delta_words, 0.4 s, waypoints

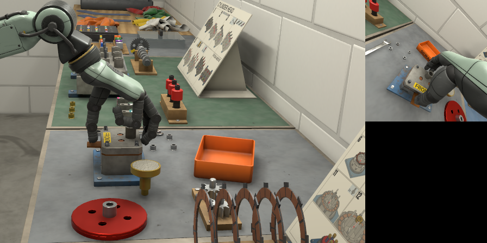R -108 376 1033, 0 100 0, 99 0 16, 88, tips 20 2 149, 30 111 150, 8 107 150, -14 49 80. Camera 452, 2 31 95, 100 -5 0

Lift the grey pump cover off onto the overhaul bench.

R right 0 close 10t500508500i500493500m500499500r500500500
